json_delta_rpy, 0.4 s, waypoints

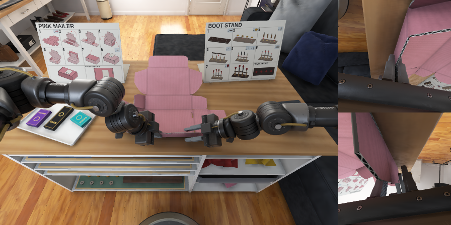R 454 -75 53, 19 79 -59, -95 0 -31, 30. L 457 40 51, 29 -43 -86, 95 0 32, 3. Base. Head 0 50. Camera 126 0 579, 64 0 -77, 0 -100 0

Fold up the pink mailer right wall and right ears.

{"right": {"position": {"x": -3.9, "y": -20.4, "z": 15.4}, "rotation": {"roll": 0.0, "pitch": 0.1, "yaw": -0.1}, "grip": 0.31}, "left": {"position": {"x": 1.2, "y": -1.0, "z": -7.1}, "rotation": {"roll": 0.1, "pitch": 0.7, "yaw": -0.1}, "grip": 0.00}}
